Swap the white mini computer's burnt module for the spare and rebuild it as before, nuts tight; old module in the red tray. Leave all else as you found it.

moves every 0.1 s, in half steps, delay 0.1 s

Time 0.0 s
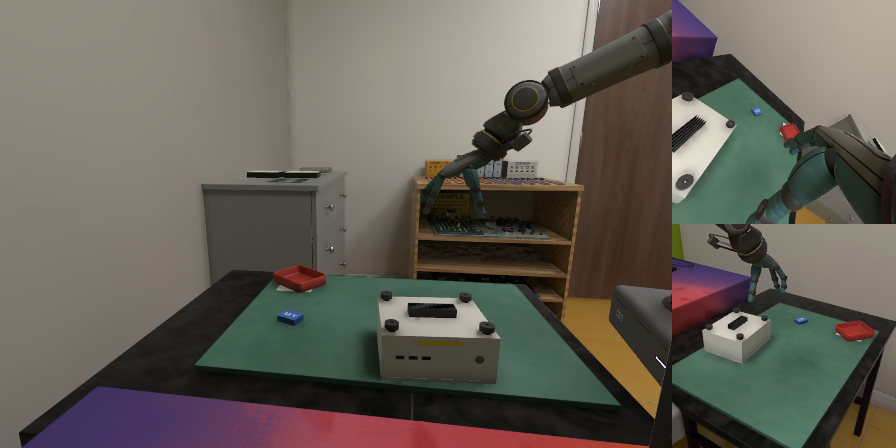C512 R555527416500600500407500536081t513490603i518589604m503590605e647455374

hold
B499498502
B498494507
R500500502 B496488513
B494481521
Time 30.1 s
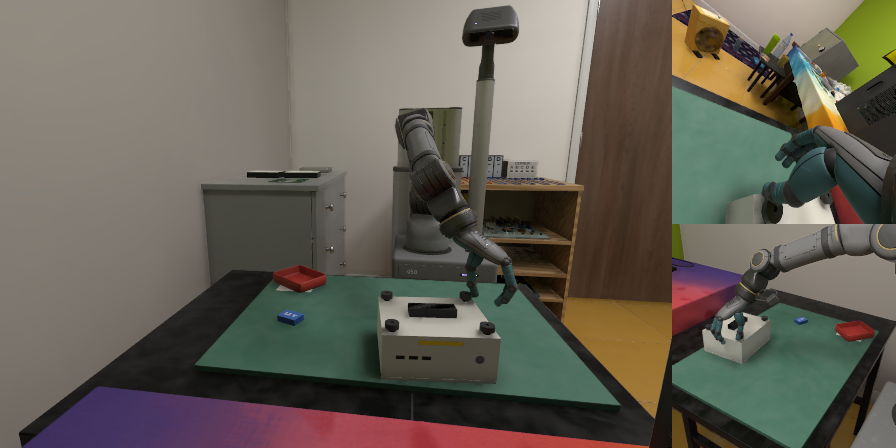C512 R563560395500600500571500430030t514518605i520561605m506562605e550486484

R464500498
Rt498499500
R490500499
Rt499501499
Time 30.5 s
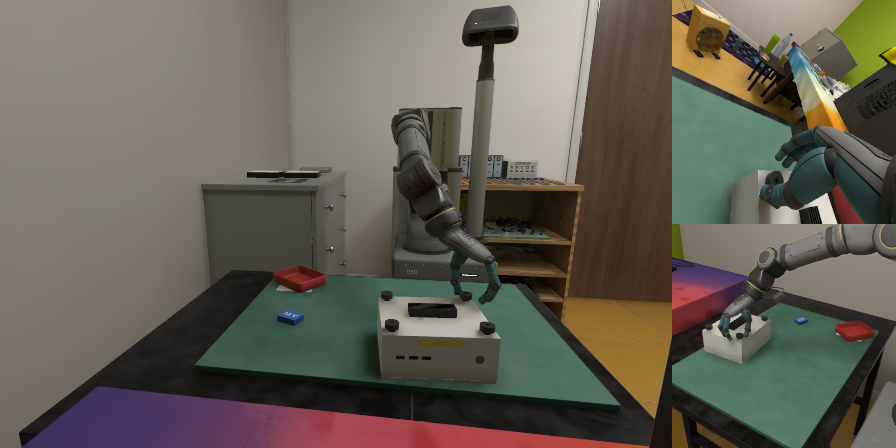C512 R558560395500600500571500430033t513516605i520561605m506562605e548487484

hold
hold
R494500504t500503500i500498500m500498500
R490502509t500508500i500496500m500492500
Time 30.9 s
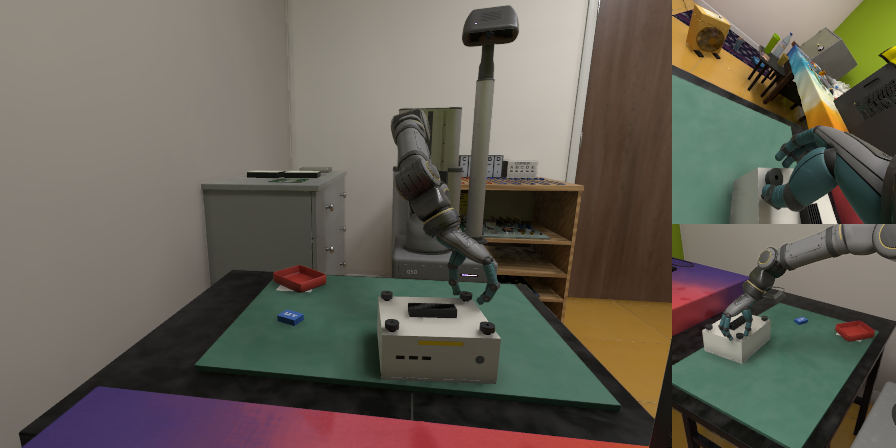C512 R558560395500600500571500430031t513517604i520561605m506561605e548487484

R491502511t500509500m500491500
Rt500504500i500496500m500496500
Rt500503500i500496500m500497500
Rt500498500i500496500m500501500
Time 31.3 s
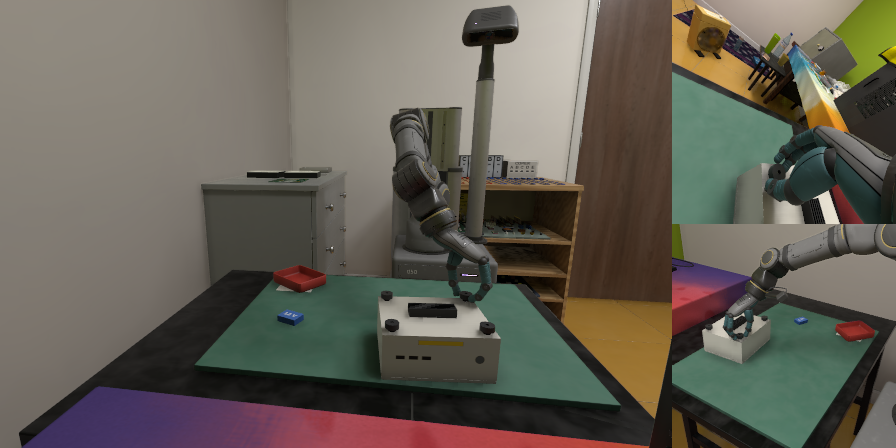C512 R557560397500600500571500430018t513524604i520556605m506554605e548486485

Rt500499500i500501500m499500500
Rt500504499i499500500m500498499
Rt500507499i499499500m500496499
Ri500497499
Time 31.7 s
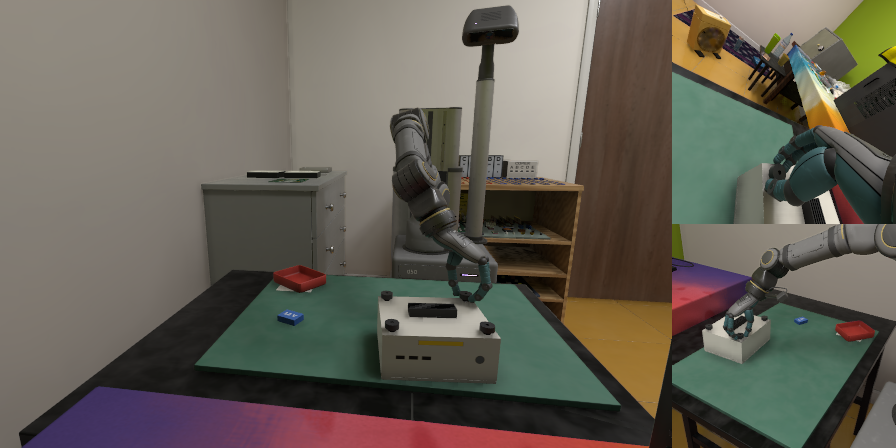C512 R557560397500600500571500430016t513525604i519555605m505554605e548486485

Rt500503499i500498499
R500496500t500504499m500496499
R500494500t500506499
R500492500
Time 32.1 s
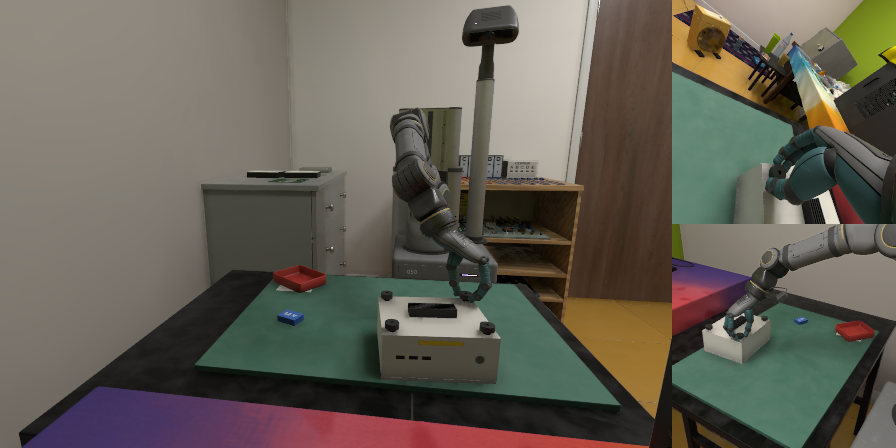C512 R557560397500600500571500430015t513525604i520554604m506553605e548486485

R498492500t500506498i500498500
R498492500t500506498m500495498
hold
hold
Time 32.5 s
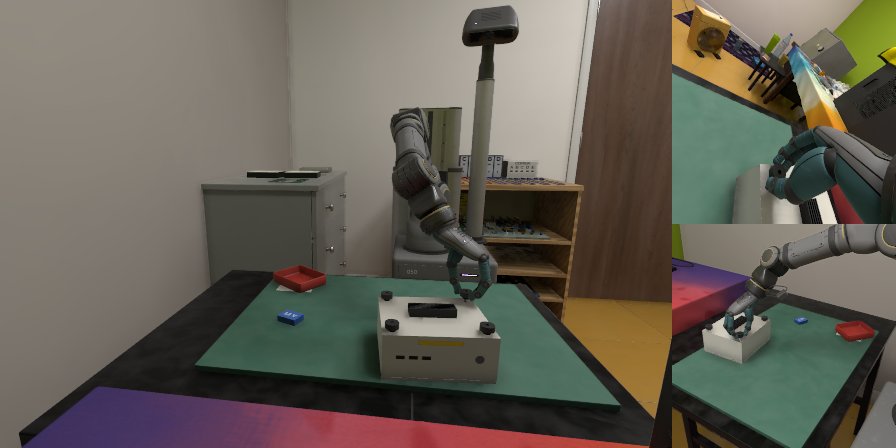C512 R556559397500600500571500430015t513526604i520553605m506553605e548486485

hold
R500500500
hold
R500498500
R500486500
R502472504500498500500
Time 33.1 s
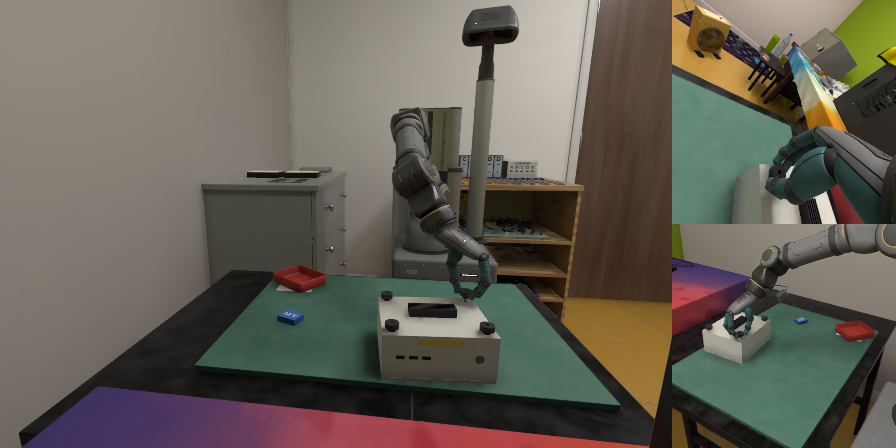C512 R556558397500600500571500430015t513526604i520553605m506553605e548486485

R513460521500496500500
R526462540500492500500
R544488565500486500500
R553526581500484500500
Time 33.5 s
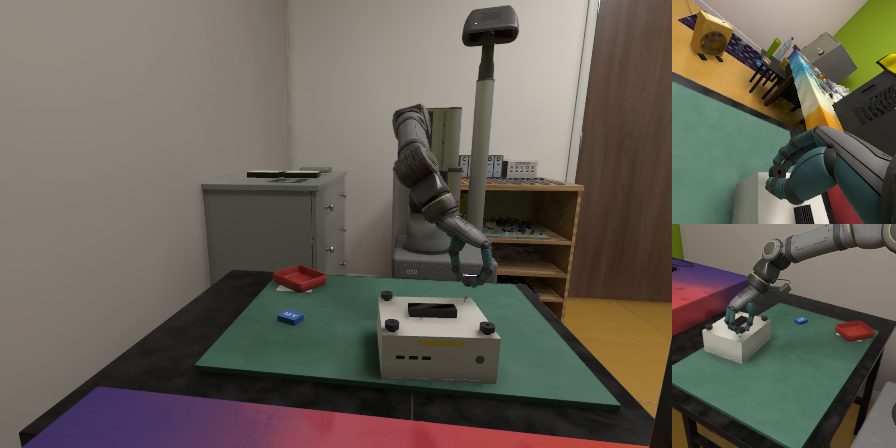C512 R560553401500600500574500432015t513526604i520553605m506553605e551482490

R551572577500482500500t501507498
R540604562500482500500t501508498i500497499m499494498
R524618541500482500500t501509498
R515614523502484500500t500506499i500498500
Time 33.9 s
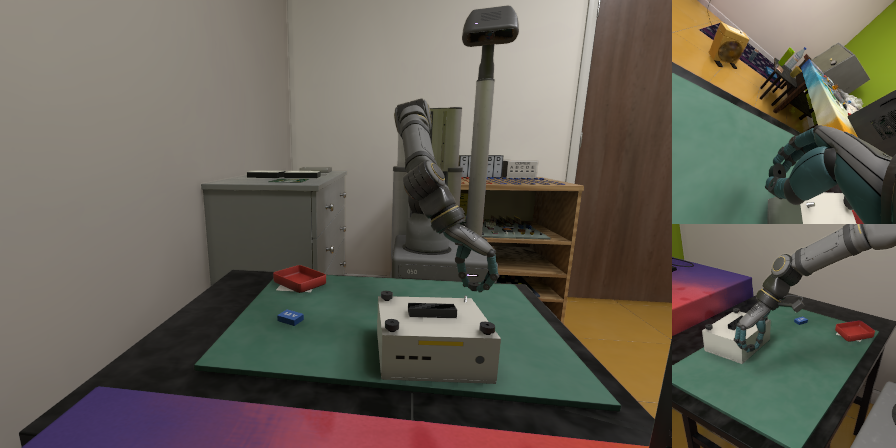C512 R566566412499600500580500440014t514526604i520553605m505553605e551480493

R507592512m500495498
R502566506t500507498
R500538502500498500500
hold
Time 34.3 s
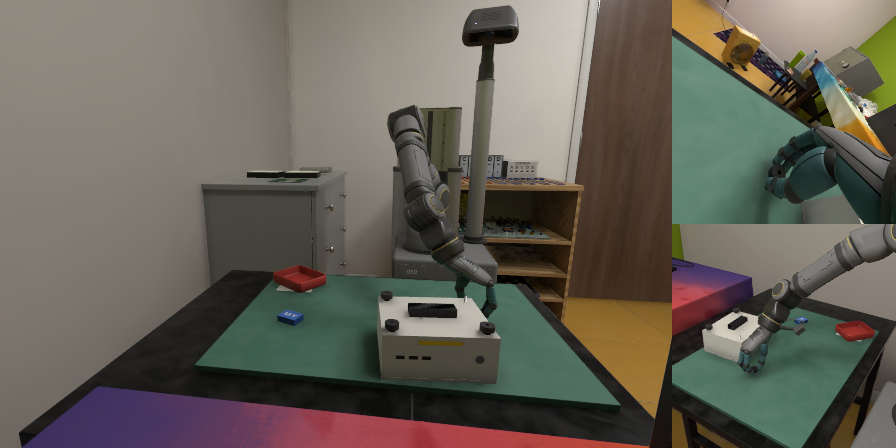C512 R567578413499600500582501443015t514526604i520553605m505553605e546485488

hold
hold
hold
Rt500503499i500499499m500498499
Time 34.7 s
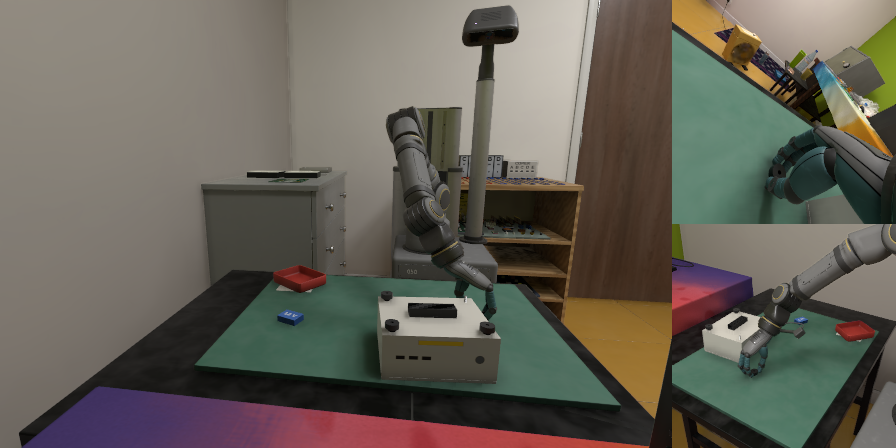C512 R567579413499600500582501443014t514526604i520553605m505553605e546485488

Rt500500501i500500501m500499500
Rt500499500i500501500m500501500
R500502500t500499500i500502500m500502500
Rt500498500i500503500m500503500
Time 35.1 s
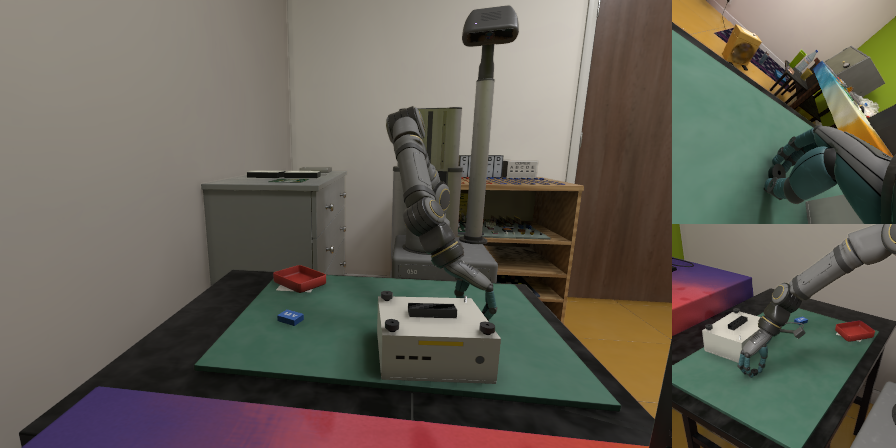C512 R567579413499600500582501443018t514524605i520554605m505554605e546485488

Rt500497500i500504500m500503500
Rt500494500i500506500m500506500
hold
Rt499496500
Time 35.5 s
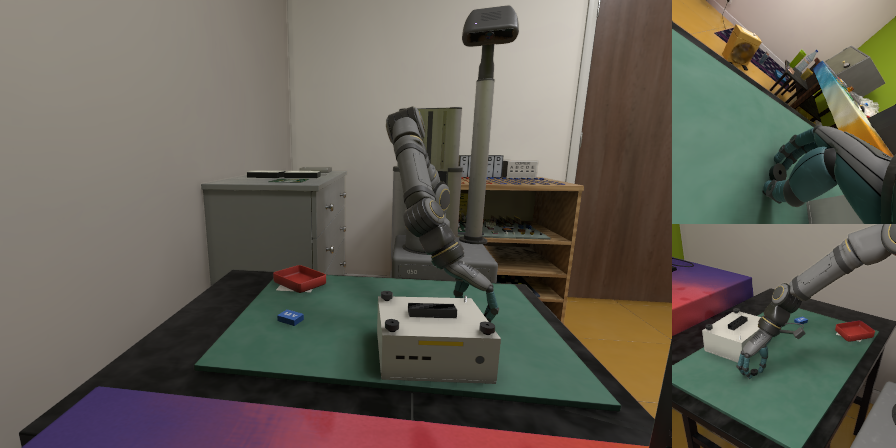C512 R567579413499600500582501443028t513519605i520560605m506560605e546485488

R498498498t499499500i499500500m500501500
R498486498t499499500i500501500m500501500
R498470498500502500500t500499500i500501500
R498450496500512500500
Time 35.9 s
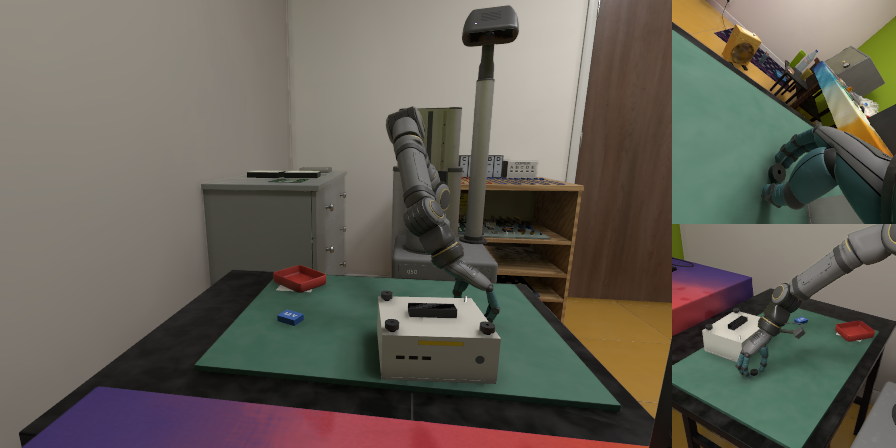C512 R567578413499600500582501443031t513518605i520561605m506561605e546485488

R498436492500528498500
R495432484500542500500
R493434476500550500500
R490440469500552500500
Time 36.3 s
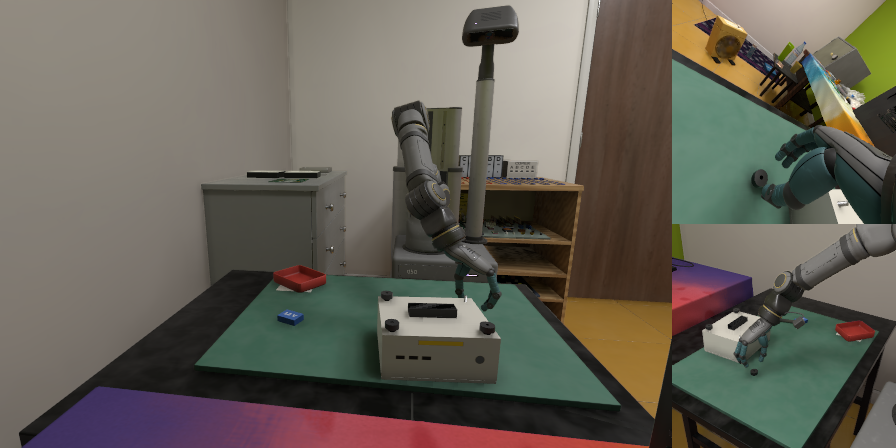C512 R567568411499600500571501430032t513517605i520561605m506562605e552480493

R488446461500554500500
R487454455500554500500
R485458449500554500500
R483464445498556500500
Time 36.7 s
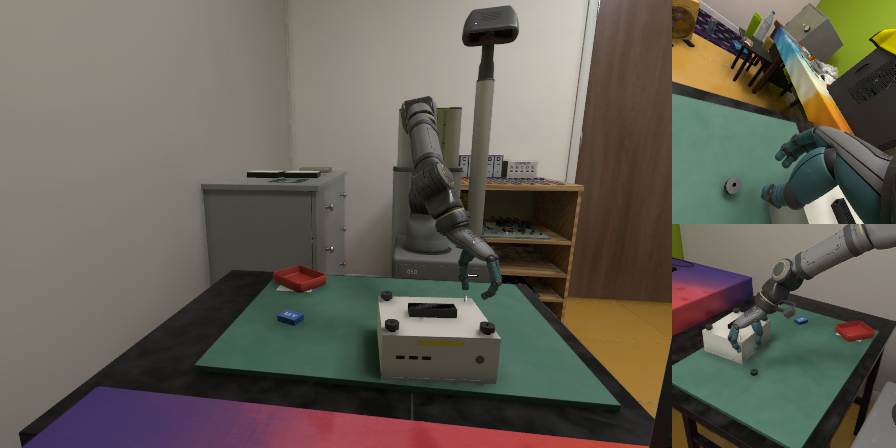C512 R565561405500600501549501413032t513517605i520561605m506562605e557477495

R481470443498556500500
R482474441498556500500
R482478437500554500500
R482482437500554500500
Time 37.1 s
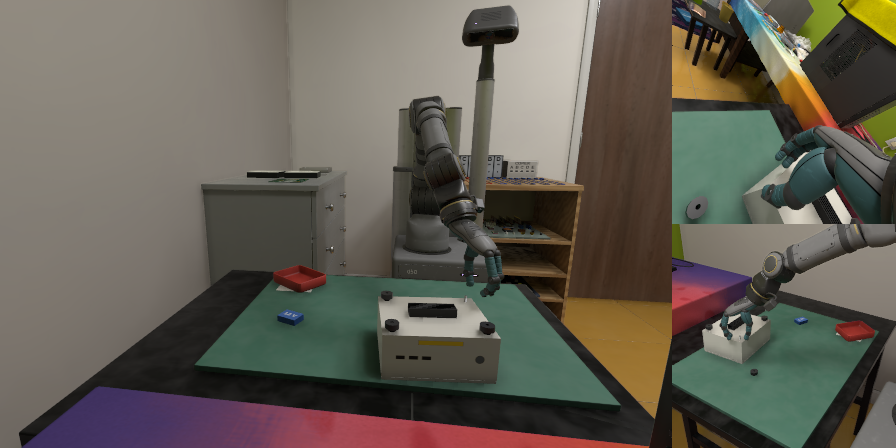C512 R562556396500600500521500402032t513517605i520561605m506562605e562478492

R480484435500556500500
R480486437498556500500
R480488435498556500500
R480492435498556502500
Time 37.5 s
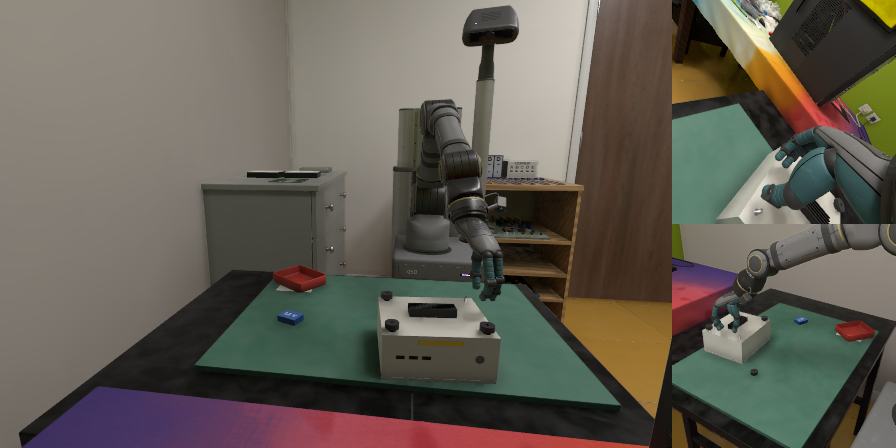C512 R559554386500600501493501400032t513517605i520561605m506562605e567481485

R480492435500556502500
R480496435500556502500
R480496435500554500500
R480502441498546500500
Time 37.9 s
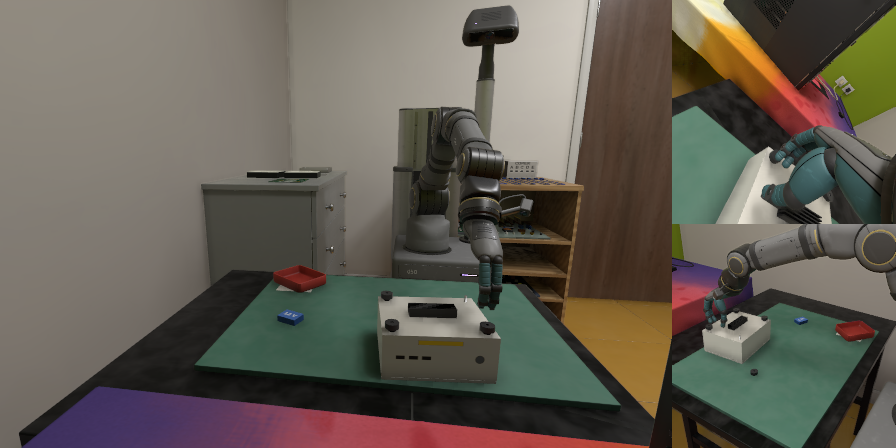C512 R556554376500600501464501407032t513517605i520561605m506562605e574487476

R485508451498534500500
R490510467498520500500
hold
R496504492
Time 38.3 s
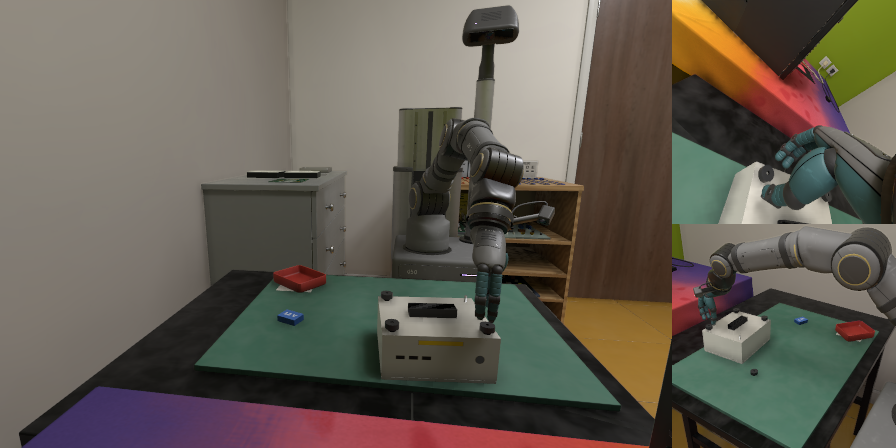C512 R555555370500600501451501413032t513517605i520561605m506562605e576494470

R498500498500502500500
hold
hold
hold
R498500500
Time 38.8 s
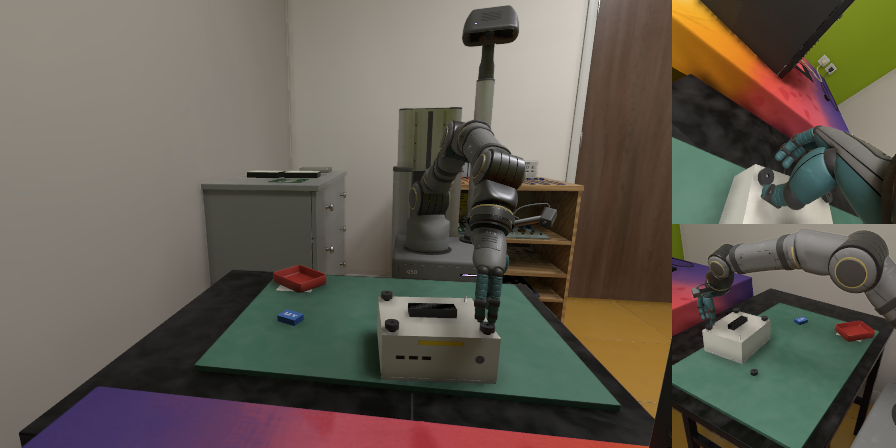C512 R554555369500600501450501413032t513517605i520561605m506562605e576495470

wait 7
R498498500
hold
hold
R498504500
R500510498498500502500
R500520498
R500526498
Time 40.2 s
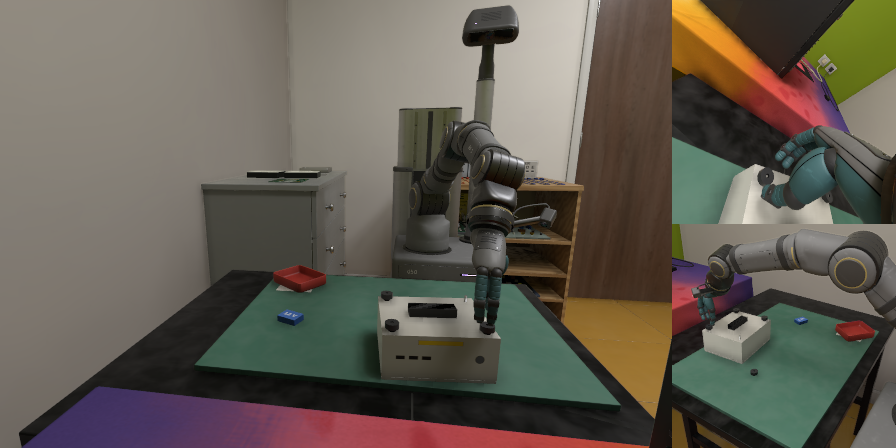C512 R554556369500600500450500414032t513517605i520561605m506562605e576495470

R500526500
R500522500
hold
hold
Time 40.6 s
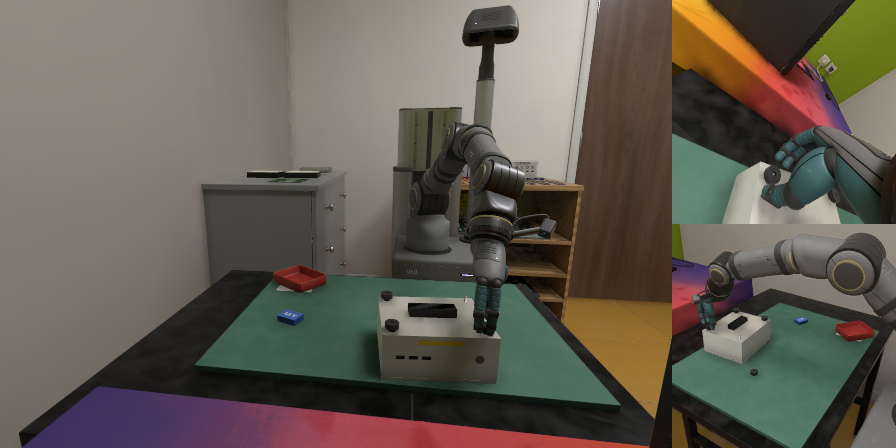C512 R554560369499600500450499413032t513517605i520561605m506562605e577496469

hold
hold
R498502500t500504500i500497500m500497500
Rt500509500i500492500m500492500
Rt500505500i500495500m500496500
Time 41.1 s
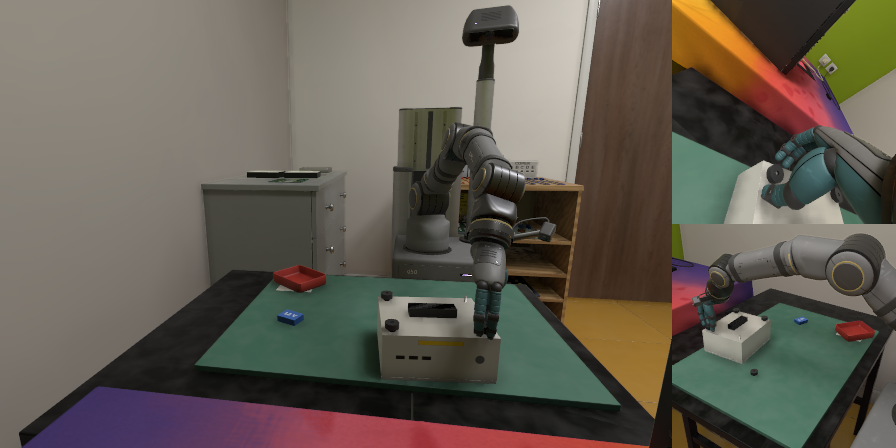C512 R554560369499600500450499413028t513519605i520560605m506560605e577496469

Rt501510498i499495499m500496499
Rt500501500i500498500m500498500
Rt500499500i500496500m500495500
Ri500496500
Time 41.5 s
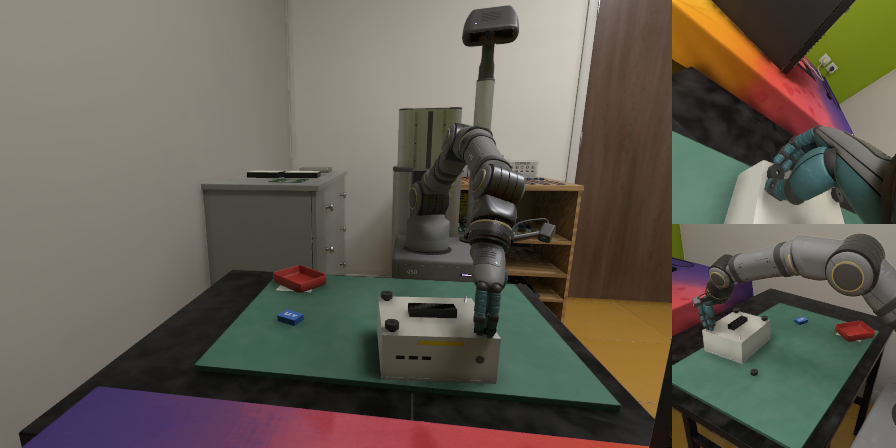C512 R554561369499600500450499413018t513524605i520554605m506555605e577496469

R500500500500498500500t500507498i500498499m500498499
R500500502500478498500t501517494i499494497m499495497
R500500502500452498500t502525491i498490496m499492495
R498500502500426498500t503522492
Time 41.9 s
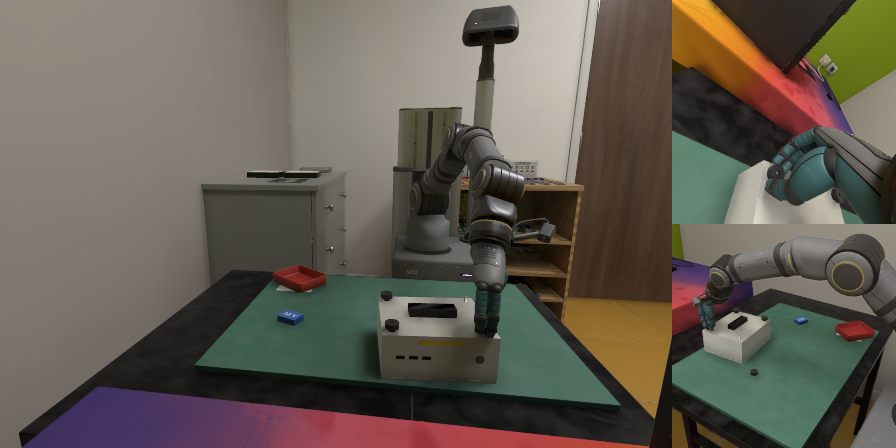C512 R555561369500600500454500411013t513526604i520553605m505552604e575495469

R498498500500412500500t503522491i498489496m500491496
R498498500500408500500t503524490i498487496m500490496
R498496498498416500500t503527488i498485495m500488495
R498496498498438498500t503528487i498484494
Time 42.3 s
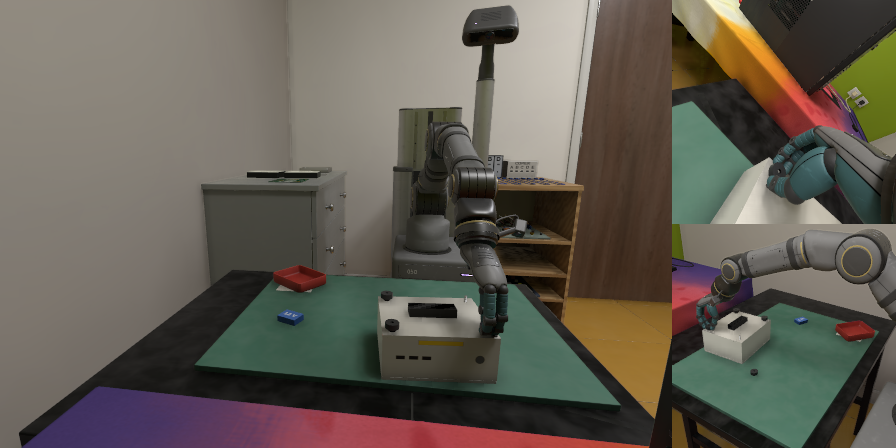C512 R554561369499600501496501400012t513528604i520553605m505551604e561495471

hold
hold
hold
hold
